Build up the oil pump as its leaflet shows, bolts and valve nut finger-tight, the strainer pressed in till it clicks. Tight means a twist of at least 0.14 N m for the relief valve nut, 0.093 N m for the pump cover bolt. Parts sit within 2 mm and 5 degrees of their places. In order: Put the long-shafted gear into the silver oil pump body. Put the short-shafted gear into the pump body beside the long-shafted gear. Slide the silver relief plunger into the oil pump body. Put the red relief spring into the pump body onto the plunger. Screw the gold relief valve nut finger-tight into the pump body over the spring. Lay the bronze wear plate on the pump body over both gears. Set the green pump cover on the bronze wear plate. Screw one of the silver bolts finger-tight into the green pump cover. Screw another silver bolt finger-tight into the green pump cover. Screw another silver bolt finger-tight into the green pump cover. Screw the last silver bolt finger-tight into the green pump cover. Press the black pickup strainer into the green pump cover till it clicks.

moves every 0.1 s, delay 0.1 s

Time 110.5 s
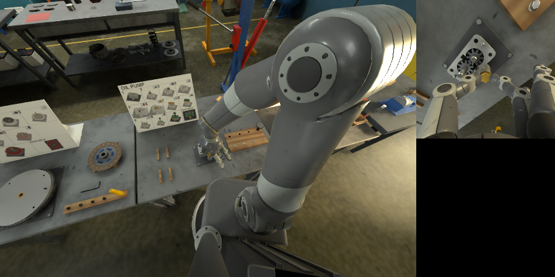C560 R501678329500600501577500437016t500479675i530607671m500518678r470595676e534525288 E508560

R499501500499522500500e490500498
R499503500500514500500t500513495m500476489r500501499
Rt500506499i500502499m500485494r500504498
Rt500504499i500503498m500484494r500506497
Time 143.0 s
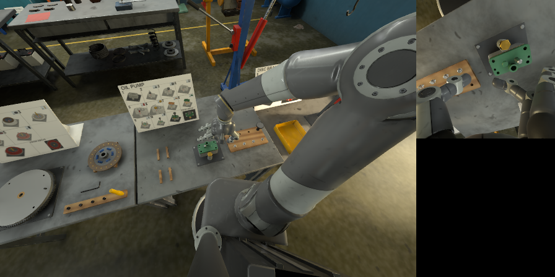C560 R517665343500600500402500521036t500461664i530620661m500520660r470625657e557526286 E508560

R514503502500508500500t500508496
R514503502500507500500t500506499e506501501
R514504503500507499500t500505501e506502502
R514505503500508500500t500507501
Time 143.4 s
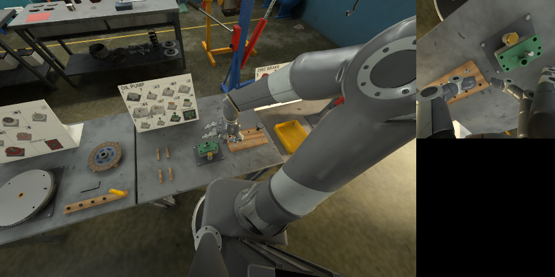C560 R524667344500600500405500532024t500471657i530620661m500518660r470625657e560526286 E508560

R513505502500508500500
R513505501500507499500t500506500
R513506502500507499500t500505500
R513507502500507500500t500500499m500498499
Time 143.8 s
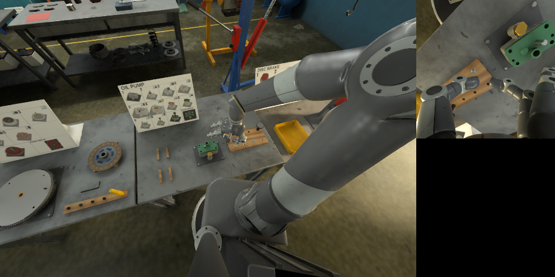C560 R530669345500600500410500543018t500477658i530620661m500518660r470625657e561527287 E508560

R512508502500507500500t500502498i500502498m500495498r500497503
R511509502500508500500t500501499i500504496m500499499r500499500
R510510502500508500500t500503499i500503498m500496499r500497502
R510510501501507500500t500502501i500505496m500503501r500501499
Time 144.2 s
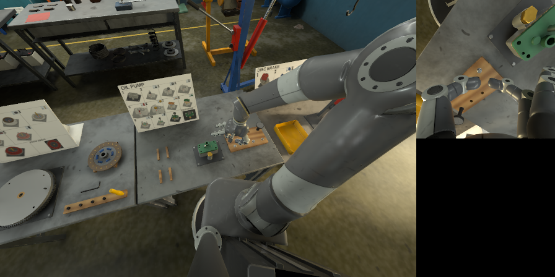C560 R535673346500600499416500554013t500479657i530619662m500515659r470622659e564528290 E508560

R509511501501507500500r500505496
R507512501500507500500i500503497r500508493
R506512501500506499500r500504496
R504510500500506499500i500502498
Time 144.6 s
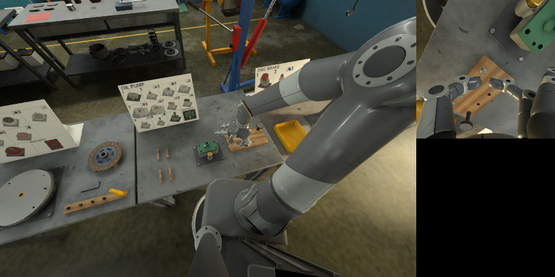C560 R538678347500600500422500563014t500480658i530622659m500517659r470625657e565530294 E508560

R502509500500505500500i500504496
R502509500500504500500
R501508500500504500500
R500505500501503500500
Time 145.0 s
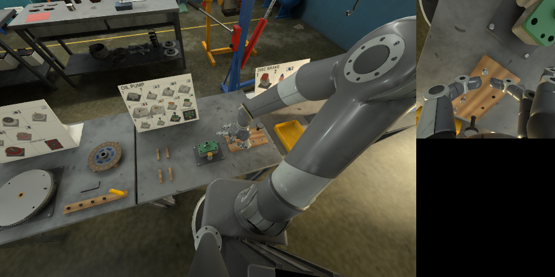C560 R540682347500600499427500568014t500480658i530622660m500517660r470625657e565532298 E508560

hold
hold
hold
R500506500
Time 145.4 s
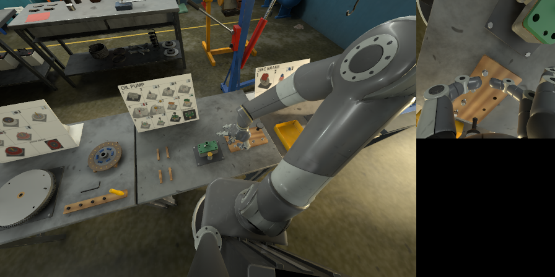C560 R540683347500600500428500570014t500480658i530622660m500517660r470625657e565532298 E508560

R500512499
R499512500
R500509500
R500507500
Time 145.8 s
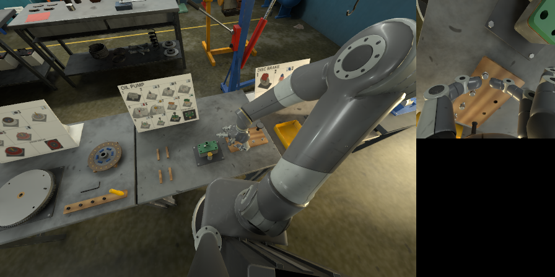C560 R539688347500600500428500570014t500480658i530622660m500517660r470625657e565534302 E508560

R500506499
hold
R500501500
hold
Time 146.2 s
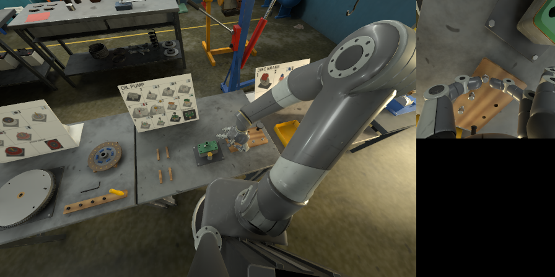C560 R540690347500600500428500570014t500480658i530622660m500517660r470625657e565535304 E508560

hold
Rt500504500i500503497m500496501
Rt500505500
Rt500505500m500495500
Rt500504500m500495500
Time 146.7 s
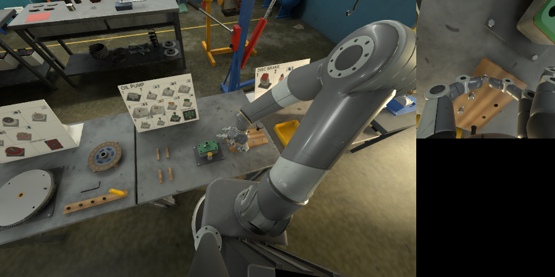C560 R540690347500600500428500570008t500483658i530621660m500514660r470625657e565535304 E508560

Rt500504500m500495500
Rt500500499i500503497m500497498r500499501
Rt500502498i500501499m500494496r500495505
Rt500503496i500496503m500492494r500493506
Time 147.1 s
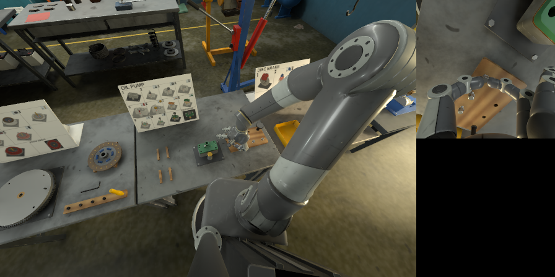C560 R540690347500600500428500570005t500484659i530620661m500513661r470624657e565535304 E508560

Ri500493505r500493506
Rt500506497i500493506m500492496r500492506
Ri500496503r500492506
Rt500506497i500498501r500492506
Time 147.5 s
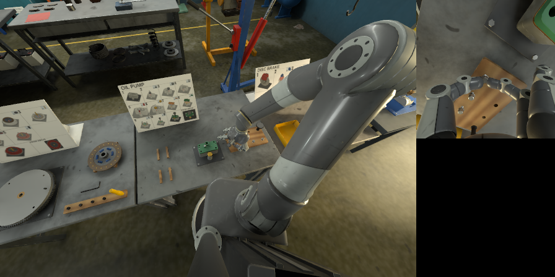C560 R540690347500600500428500570005t500484658i530611669m500512660r470615665e565535304 E508560

Rr500492505
R500499500i500497502r500492505
R500494500i500495503r500492505
R500489499i500495503r500492505
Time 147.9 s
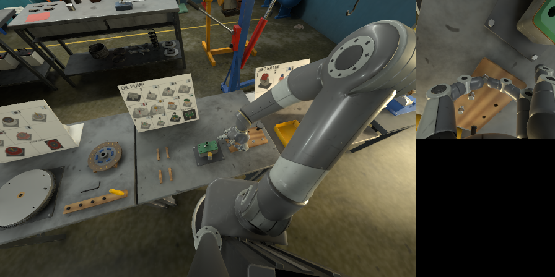C560 R539689347500600500428500570005t500484658i530607671m500513661r470605671e565535303 E508560

R500485499500498500500
R499481500499496500500
R495474499499492500500i500497501r500499500
R489467497500488500500
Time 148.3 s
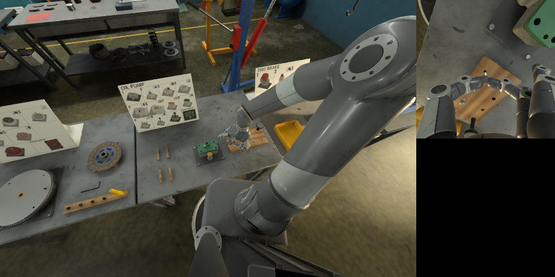C560 R538680346500600500423500564005t500484658i530603673m500513661r470599675e564530294 E508560

R477466493500485500500i500497501e488486472
R464469490499483500500i500496502r500498501e485488477
R456479489499482500500i500495502r500497501
R454490488500483500500
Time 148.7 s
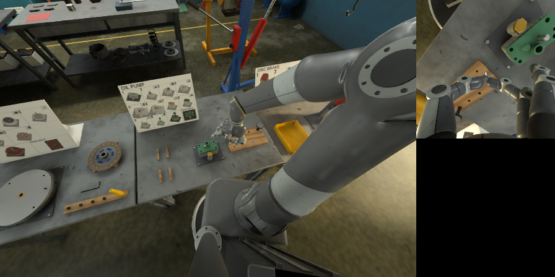C560 R524667343501600500410500543005t500484658i530598675m500513661r470598675e557525284 E508560

R460499489499486501500i500496502r500497501
R469504492499489501500
R480508496500492501500
R489509497500495501500
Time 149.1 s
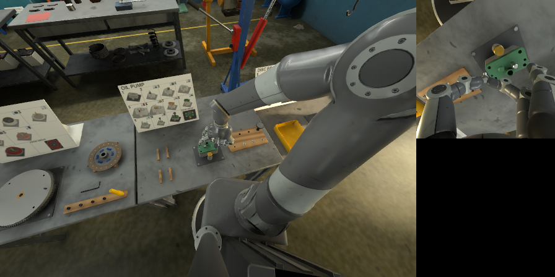C560 R510668339501600500404501526005t500484658i530595677m500513661r470596676e554526289 E508560

R495506498
hold
hold
R500503499
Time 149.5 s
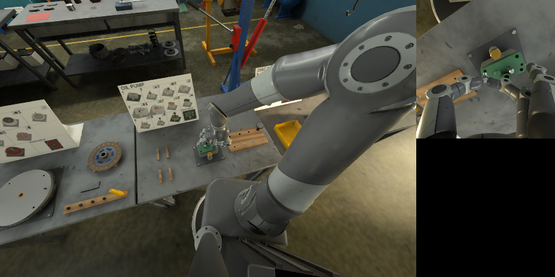C560 R509670338500600500403500525005t500484658i530595677m500513661r470596676e555527291 E508560

R500507499
R500507500
R500505500
R500504500
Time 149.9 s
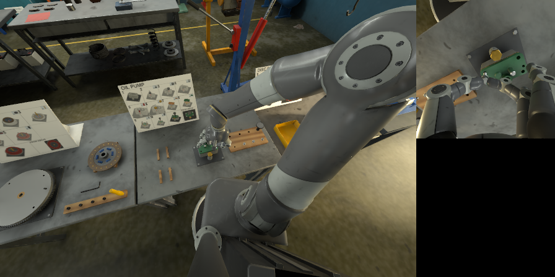C560 R509672338500600500403500525005t500484658i530594677m500513661r470596676e555528293 E508560

R500504500
R500504500
R500505500
R500507500
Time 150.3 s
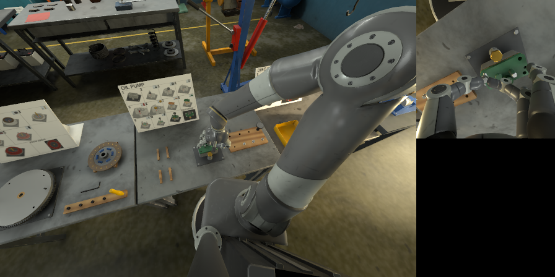C560 R509674338500600500403500525005t500484658i530594677m500513661r470596676e555529296 E508560

R500508500
R500505500
hold
hold
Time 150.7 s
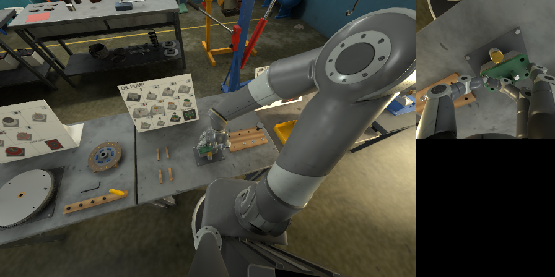C560 R509676338499600500403499525005t500484659i530596676m500512660r470596676e555530298 E508560

R500501500500507499500t500507495i500499500m500491495r500499500
R500501500500517499500
R500501500500532499500
R501500500500546499500
